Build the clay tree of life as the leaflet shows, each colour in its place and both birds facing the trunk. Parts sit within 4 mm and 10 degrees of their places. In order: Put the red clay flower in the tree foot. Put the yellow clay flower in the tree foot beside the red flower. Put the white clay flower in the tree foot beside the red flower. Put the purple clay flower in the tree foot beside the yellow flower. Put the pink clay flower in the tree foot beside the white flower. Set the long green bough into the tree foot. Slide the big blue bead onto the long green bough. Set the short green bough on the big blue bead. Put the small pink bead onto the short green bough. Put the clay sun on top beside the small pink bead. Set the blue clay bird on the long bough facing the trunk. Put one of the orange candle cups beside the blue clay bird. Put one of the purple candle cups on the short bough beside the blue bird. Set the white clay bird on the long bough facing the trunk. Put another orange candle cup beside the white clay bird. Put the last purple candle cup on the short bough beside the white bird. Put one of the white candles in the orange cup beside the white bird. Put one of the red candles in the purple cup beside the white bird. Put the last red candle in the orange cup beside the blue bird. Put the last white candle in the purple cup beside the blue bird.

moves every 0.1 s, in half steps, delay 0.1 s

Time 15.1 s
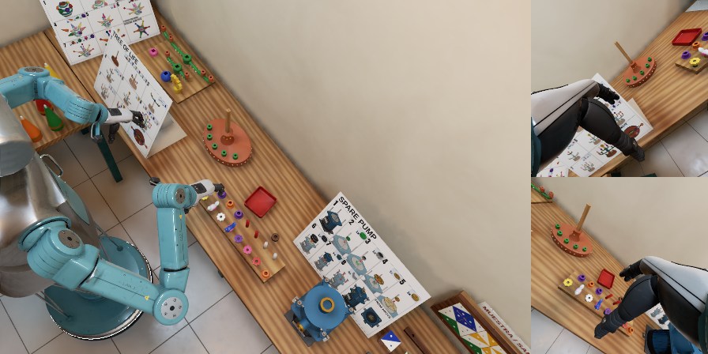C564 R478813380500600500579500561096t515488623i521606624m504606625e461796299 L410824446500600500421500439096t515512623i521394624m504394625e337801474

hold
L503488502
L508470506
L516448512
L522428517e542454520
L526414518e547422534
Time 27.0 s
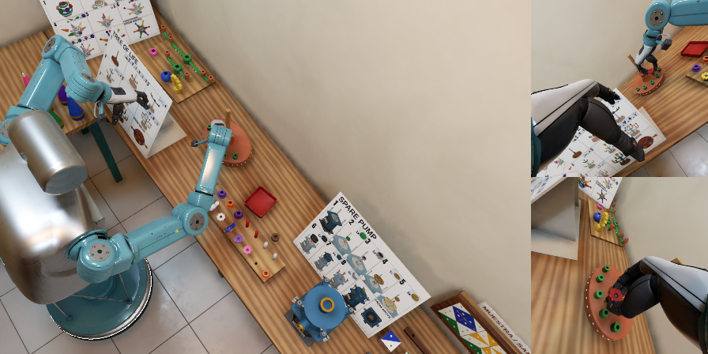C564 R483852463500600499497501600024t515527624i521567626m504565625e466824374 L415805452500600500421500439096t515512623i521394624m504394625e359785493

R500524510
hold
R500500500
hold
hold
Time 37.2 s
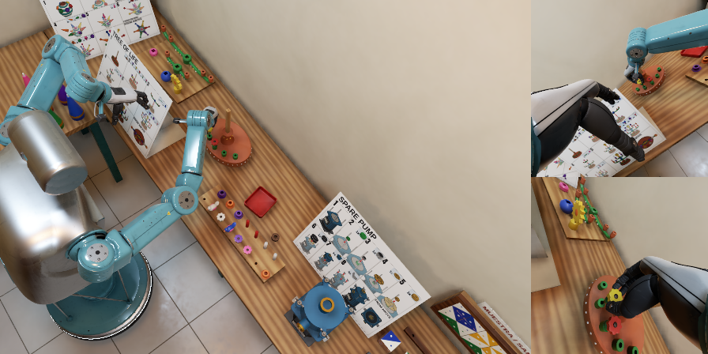C564 R477855475500600500535500594024t516526625i522564626m504565625e460819382 L415805452500600500421500439096t515512623i521394624m504394625e359785493

hold
hold
hold
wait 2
R502506501
R503510502e500494500
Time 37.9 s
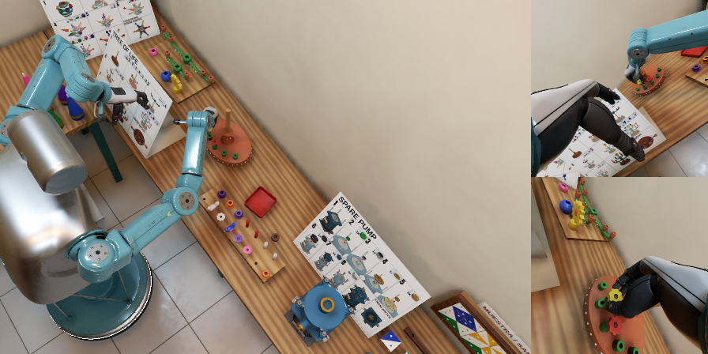C564 R477856475500600500535500594024t516526625i522564626m504565625e460820381 L415805452500600500421500439096t515512623i521394624m504394625e359785493

R503512502e503492500
R502510501e504494498
hold
hold
hold
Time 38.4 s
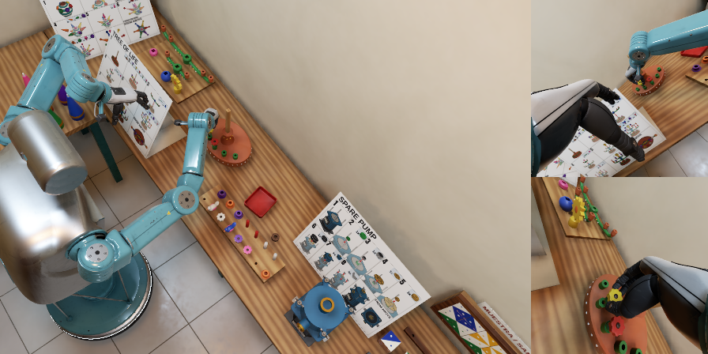C564 R477858475500600500535500594024t516526625i522564626m504565625e461819381 L415805452500600500421500439096t515512623i521394624m504394625e359785493

R500502500
R500506500
R500510500e504496498
R500510500e505492496
hold
hold
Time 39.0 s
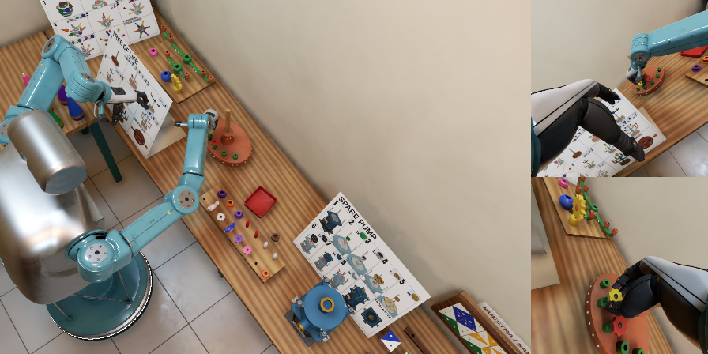C564 R478860475500600500535500594024t516526625i522564626m504565625e461818381 L415805452500600500421500439096t515512623i521394624m504394625e359785493

hold
R498508499
R498514499
R500514500e503498500
R500510500t501505499i499496499e506492499
Rt500502500i500499500
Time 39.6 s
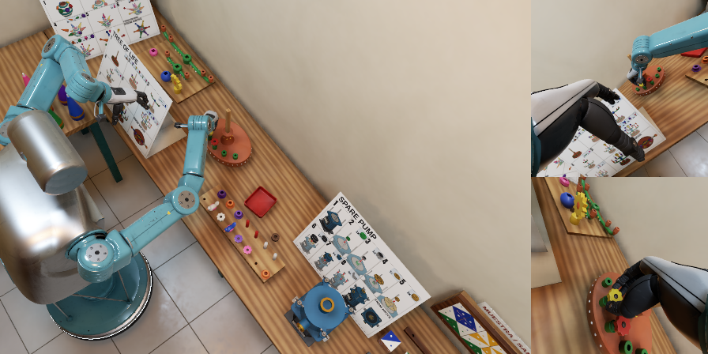C564 R477862475500600500535500594024t516526625i522564626m504565625e462818380 L415805452500600500421500439096t515512623i521394624m504394625e359785493

R500502500t500499500i500501500m500501500
Rt500498500i500501500m500502500
Rt500498500i500502500m500503500
R500500500t500497500i500503500m500503500
Rt500496500i500506500m500505500
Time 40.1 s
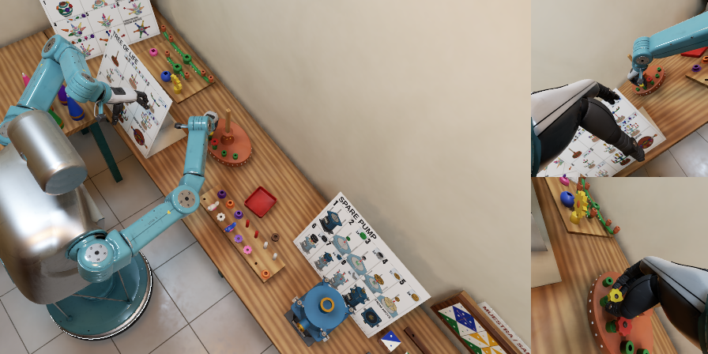C564 R477863475500600500535500594028t515524625i521566626m504567625e462818380 L415805452500600500421500439096t515512623i521394624m504394625e359785493

Rt500499500
hold
hold
Ri500500499
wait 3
R500480500e506482499
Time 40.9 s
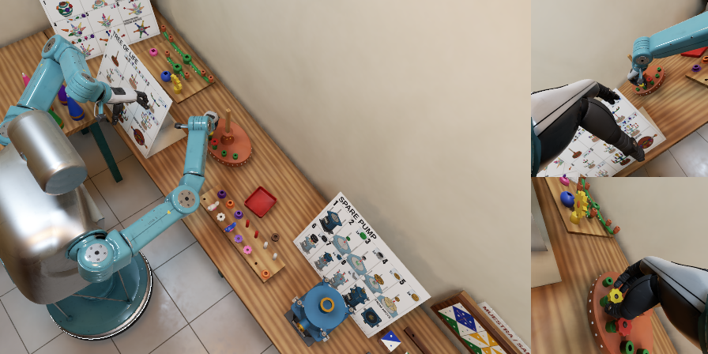C564 R477863475500600500535500594034t515522625i521571625m504571625e462818380 L415805452500600500421500439096t515512623i521394624m504394625e359785493

R501460496t500498499i500503500m500503500e515470494
R504458472500502500500t500497499e532478472
R509470446t500497500e547496446
R516484421499504502500e557508423
R516496404499504502500e557516407
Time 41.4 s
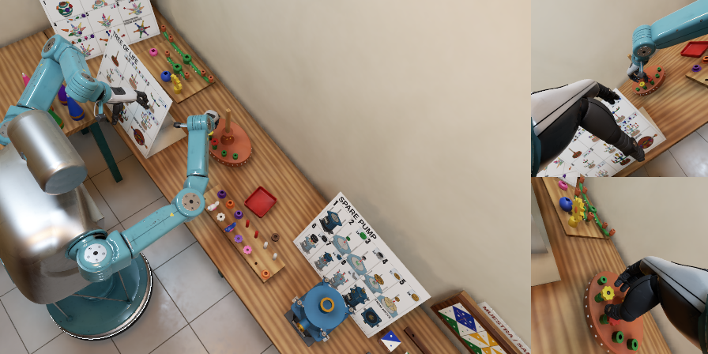C564 R479854468501600500536499593040t515519624i521574625m504574625e472814370 L415805452500600500421500439096t515512623i521394624m504394625e359785493

R517504397499504502500e550518400
R518504395499506502500e542514401
R518506395499506502500e533512402
R517506397499504502500e524508400
R517504397499504502500
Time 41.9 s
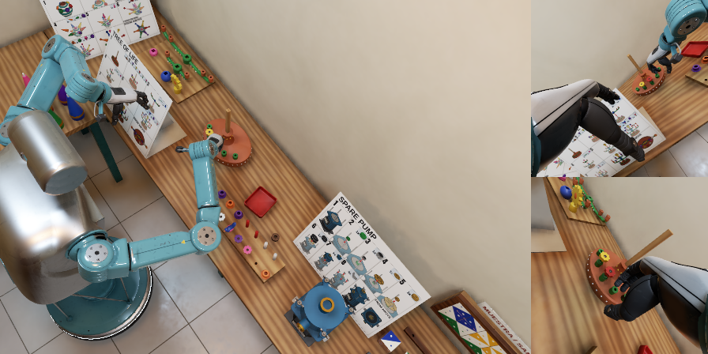C564 R484855438500600500540499591041t515519625i521574625m504574625e483818343 L416805452500600500421500439096t515512623i521394624m504394625e359785493

R518504395499506502500
R518506395
R517506397499504502500
R517504397500506500500
R517504397498506499500
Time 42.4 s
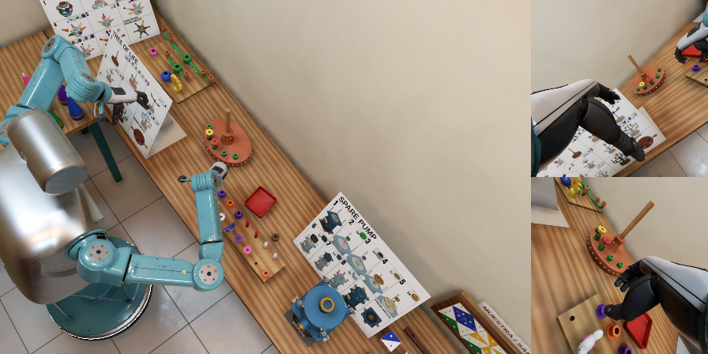C564 R488856413500600501544499590041t515519625i521574625m504574625e483818315 L415805452500600500421500439096t515512623i521394624m504394625e359785493

R516508401497504500500
R516514411499504502500
R511522440
R505530471e489494471
R502522491
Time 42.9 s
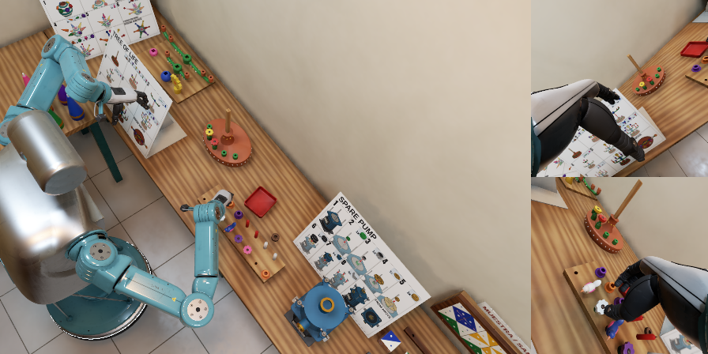C564 R492861391500600500547500588041t515519625i521574625m504574625e478815296 L415805452500600500421500439096t515512623i521394624m504394625e359785493

hold
R500500500
hold
hold
hold
hold
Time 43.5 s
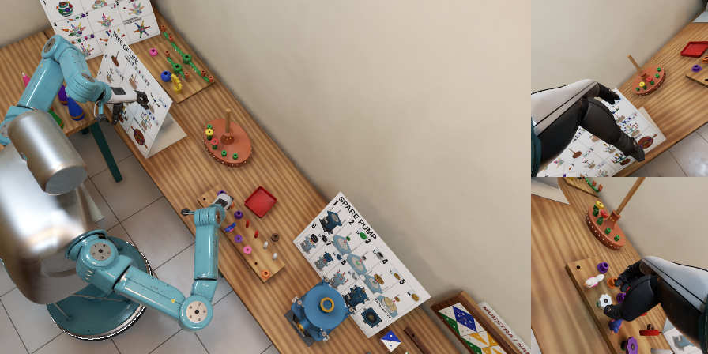C564 R492862391500600500547500588041t515519625i521574625m504574625e478815296 L415805452500600500421500439096t515512623i521394624m504394625e359785493

hold
R500520500
R500538500
R501546498
R501542498
R500524500
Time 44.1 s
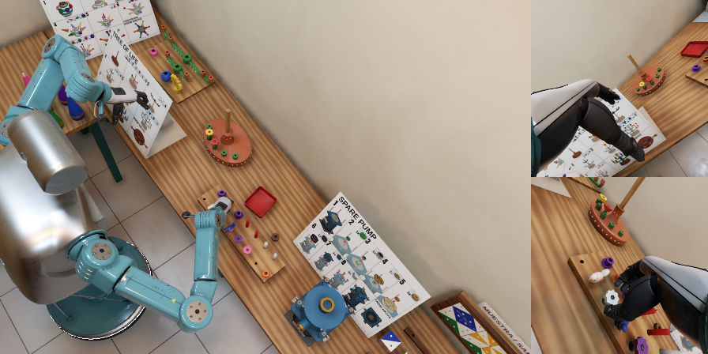C564 R492871390500600500547500588041t515519625i521574625m504574625e477818296 L415805452500600500421500439096t515512623i521394624m504394625e359785493

R500508500
hold
Rt500504500i500498500m500497500
Rt500506500i500496500m500495500
Rt500506500
Rt500505500i500496500m500495500
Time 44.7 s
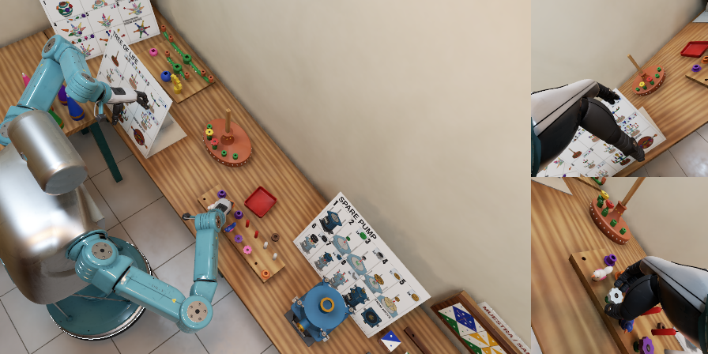C564 R492871390500600500547500588033t515523625i521572625m504571625e477819296 L415805452500600500421500439096t515512623i521394624m504394625e359785493

Rt500505500i500496500m500495500
Rt500504500i500496500m500495500
Rt500505500i500496500m500495500
Rt500501500i500501500m501500500
Rt500505499i500499500m501499500
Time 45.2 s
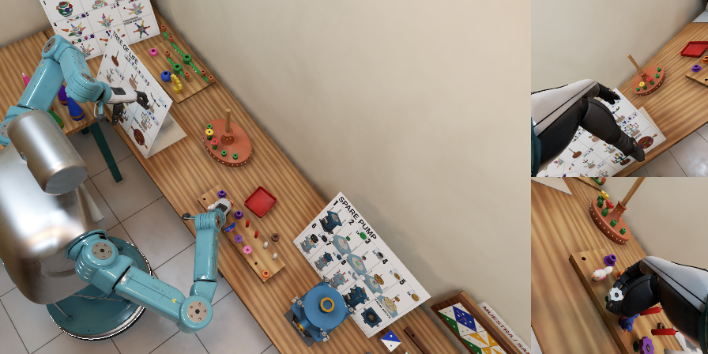C564 R492871390500600500547500588024t516527625i521567625m504565626e477818296 L415805452500600500421500439096t515512623i521394624m504394625e359785493

Rt500506498i499498499m500499499
Rt500506498i499496499m500497499
hold
hold
R500476500
